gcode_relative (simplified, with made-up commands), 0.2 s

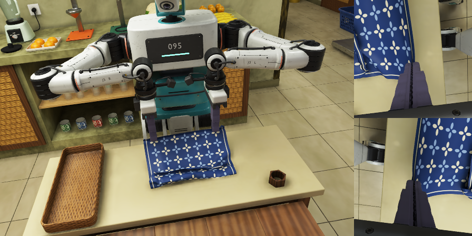R 328 -109 83, 0 0 -100, 100 6 0, 2. L 313 114 84, 1 0 -100, -100 -6 -1, 2. Base. Camera 1141 -35 694, -83 2 -55, 7 99 -8

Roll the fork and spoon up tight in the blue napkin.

T1 G91 G1 X26.9 Y2.3 Z26.6 A0.0 B0.0 C0.0 S0.0
T2 G91 G1 X27.2 Y1.6 Z26.4 A0.0 B0.0 C0.0 S0.0
